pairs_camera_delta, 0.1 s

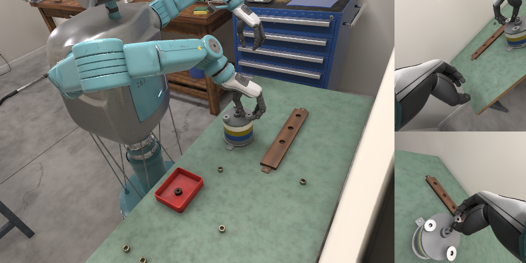R 150 -52 793, 14 75 65, 93 13 -35, 14, tips 15 33 124, 25 62 125, 6 63 124. L 192 -317 991, 14 75 65, -79 -32 53, 30, tips 15 -24 125, 23 -70 126, 6 -69 125. Base. Camera 606, -14 -75 -65

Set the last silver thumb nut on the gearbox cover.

R: position x=+1 y=+0 z=+0 rotation rx=+4.4 ry=+23.1 rz=+20.2 grip=-14 thumb thumb_x=+2 thumb_y=+12 thumb_z=-4 index index_x=-2 index_y=-7 index_z=-2 middle middle_x=+1 middle_y=-6 middle_z=-1 | L: position x=+0 y=+0 z=+0 grip=+1 thumb thumb_x=+0 thumb_y=+0 thumb_z=+0 index index_x=+0 index_y=+0 index_z=+0 middle middle_x=+0 middle_y=+0 middle_z=+0 | base forward=+0 left=+0 turn_left=+0.0
